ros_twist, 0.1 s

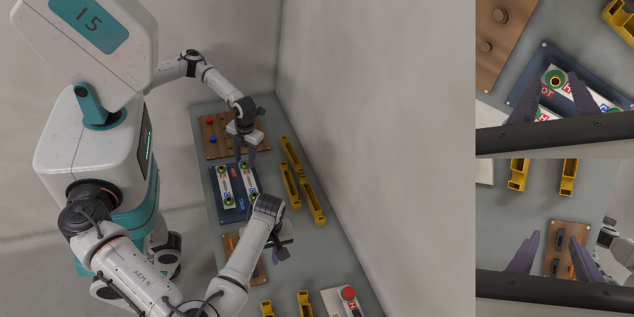R 428 -217 108, 0 0 -100, -99 -12 0, 53. L 425 211 56, 0 0 -100, 75 -66 0, 49. Base. Camera 325 -643 991, 6 68 -73, 99 -10 -2

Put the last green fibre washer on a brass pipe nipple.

right_twist: {linear: {x: 0.000, y: 0.000, z: 0.000}, angular: {x: 0.00, y: 0.00, z: 0.00}}
right_gripper: {position: 0.053}
left_twist: {linear: {x: -0.045, y: 0.081, z: 0.081}, angular: {x: 0.00, y: 0.00, z: 1.06}}
left_gripper: {position: 0.043}
cmd_vel: {linear: {x: 0.000, y: 0.000}, angular: {z: 0.00}}
